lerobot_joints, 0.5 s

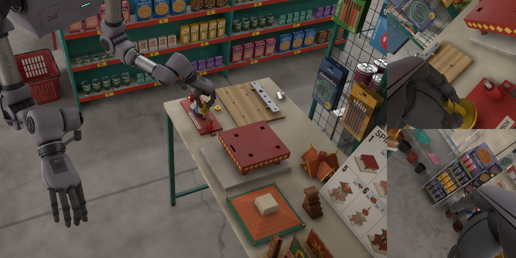R joints 6 6 115 -15 -72 6, 516 -362 267, 18 -28 -94, 96 -16 23, 96, tips 15 -12 123, 26 105 124, 5 106 125, -16 106 122, -40 102 103. L joints -18 2 107 -28 -67 57, 351 357 85, 0 0 -100, -65 -76 0, 11, tips 15 -34 124, 22 -61 125, 5 -59 125, -12 -43 56, -28 -40 51. Torso joints 537. Base. Camera 1129 -597 1065, -49 56 -67, 75 67 1
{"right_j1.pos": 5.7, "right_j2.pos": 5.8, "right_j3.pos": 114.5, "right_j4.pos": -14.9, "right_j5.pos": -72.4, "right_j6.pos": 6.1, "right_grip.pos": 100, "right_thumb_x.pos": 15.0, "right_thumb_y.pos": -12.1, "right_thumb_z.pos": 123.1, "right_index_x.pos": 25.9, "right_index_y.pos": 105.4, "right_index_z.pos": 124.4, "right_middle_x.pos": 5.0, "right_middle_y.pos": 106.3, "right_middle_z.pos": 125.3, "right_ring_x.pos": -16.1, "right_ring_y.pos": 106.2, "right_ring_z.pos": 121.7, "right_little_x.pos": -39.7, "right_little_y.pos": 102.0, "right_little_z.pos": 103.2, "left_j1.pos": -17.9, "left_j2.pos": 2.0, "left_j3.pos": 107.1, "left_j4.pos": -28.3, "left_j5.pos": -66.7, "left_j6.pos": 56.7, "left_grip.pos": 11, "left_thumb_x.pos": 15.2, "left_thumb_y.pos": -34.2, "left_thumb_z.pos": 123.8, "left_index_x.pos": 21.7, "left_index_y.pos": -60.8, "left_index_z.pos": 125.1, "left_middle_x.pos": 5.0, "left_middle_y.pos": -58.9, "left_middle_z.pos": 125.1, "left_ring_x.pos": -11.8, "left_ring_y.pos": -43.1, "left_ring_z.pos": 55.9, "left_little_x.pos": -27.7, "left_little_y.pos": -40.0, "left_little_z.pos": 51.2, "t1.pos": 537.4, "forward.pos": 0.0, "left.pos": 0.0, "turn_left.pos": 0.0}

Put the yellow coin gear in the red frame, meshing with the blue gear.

{"right_j1.pos": 5.7, "right_j2.pos": 5.8, "right_j3.pos": 114.5, "right_j4.pos": -14.9, "right_j5.pos": -72.4, "right_j6.pos": 6.1, "right_grip.pos": 100, "right_thumb_x.pos": 15.0, "right_thumb_y.pos": -12.0, "right_thumb_z.pos": 123.1, "right_index_x.pos": 25.9, "right_index_y.pos": 105.4, "right_index_z.pos": 124.4, "right_middle_x.pos": 5.0, "right_middle_y.pos": 106.3, "right_middle_z.pos": 125.3, "right_ring_x.pos": -16.1, "right_ring_y.pos": 106.2, "right_ring_z.pos": 121.8, "right_little_x.pos": -39.7, "right_little_y.pos": 102.0, "right_little_z.pos": 103.2, "left_j1.pos": -18.7, "left_j2.pos": 1.2, "left_j3.pos": 105.7, "left_j4.pos": -31.5, "left_j5.pos": -63.1, "left_j6.pos": 58.8, "left_grip.pos": 0, "left_thumb_x.pos": 17.9, "left_thumb_y.pos": -53.6, "left_thumb_z.pos": 116.5, "left_index_x.pos": 20.7, "left_index_y.pos": -50.1, "left_index_z.pos": 121.3, "left_middle_x.pos": 5.0, "left_middle_y.pos": -49.4, "left_middle_z.pos": 120.7, "left_ring_x.pos": -11.7, "left_ring_y.pos": -43.2, "left_ring_z.pos": 56.0, "left_little_x.pos": -27.5, "left_little_y.pos": -40.1, "left_little_z.pos": 51.2, "t1.pos": 537.4, "forward.pos": 0.1, "left.pos": -0.1, "turn_left.pos": 0.0}
